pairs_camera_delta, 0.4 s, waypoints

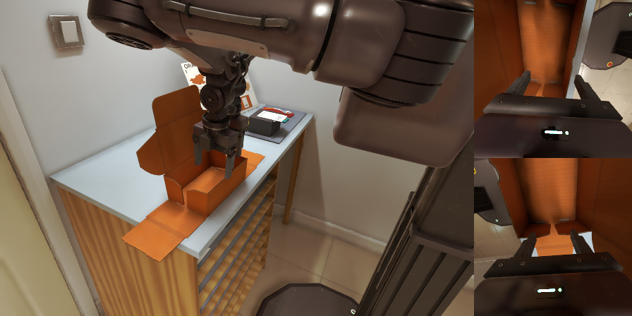R -29 -29 868, -6 85 52, -86 -31 40, 70. L -67 26 740, -11 84 54, 86 35 -38, 90. Base. Camera 513, 4 -86 -51

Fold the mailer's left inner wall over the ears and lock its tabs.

R: position x=+2 y=+7 z=+5 rotation rx=-0.1 ry=+0.2 rz=-0.4 grip=+1 | L: position x=-7 y=+4 z=-8 rotation rx=-0.1 ry=-2.6 rz=-2.3 grip=-34 | base forward=+0 left=+0 turn_left=+0.0
